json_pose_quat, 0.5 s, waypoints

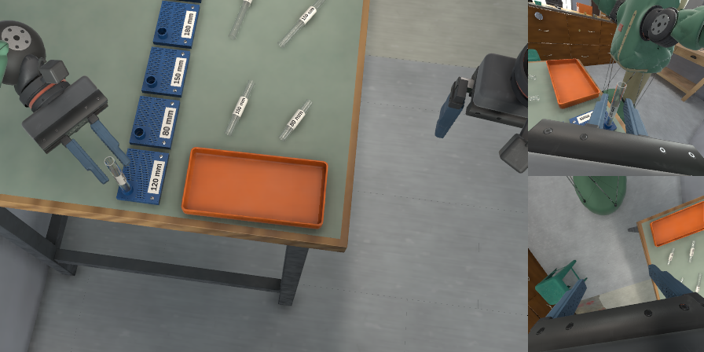R 542 38 1131, 0 0 -100, 0 100 0, 110. L 457 504 943, -49 -80 -34, -85 52 0, 28. Camera 212 216 1744, 34 9 -94, 26 -97 0
{"right": {"position": [0.542, 0.038, 1.131], "rotation": [0.001, 0.000, -1.000, 0.001], "gripper": 0.110}, "left": {"position": [0.457, 0.504, 0.943], "rotation": [0.502, 0.401, -0.713, 0.280], "gripper": 0.028}}

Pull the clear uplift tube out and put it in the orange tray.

{"right": {"rotation": [0.001, 0.000, -1.000, 0.000]}, "left": {"position": [0.457, 0.504, 0.949], "rotation": [0.503, 0.401, -0.712, 0.280], "gripper": 0.000}}
